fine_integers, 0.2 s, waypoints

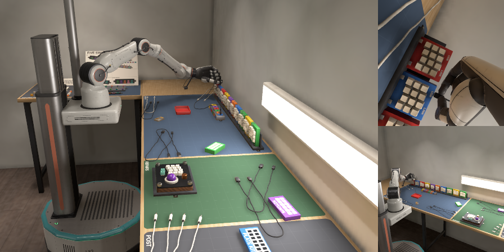R 858 396 124, 72 -65 -23, 67 74 2, 0, tips 19 52 156, 26 76 156, 9 64 89, -14 61 79, -32 60 72. Base. Camera 351 -1863 659, 12 93 -35, 99 -12 1
85781,39575,12409,6770,17020,-5054,0,1881,5199,15573,2632,7640,15609,941,6402,8857,-1408,6131,7922,-3156,5958,7168,0,0,0

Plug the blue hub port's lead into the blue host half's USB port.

85615,39304,10827,6730,17116,-5134,31,2924,8287,13572,3336,4907,13611,941,6400,8868,-1421,6125,7916,-3095,5966,7180,0,21,0
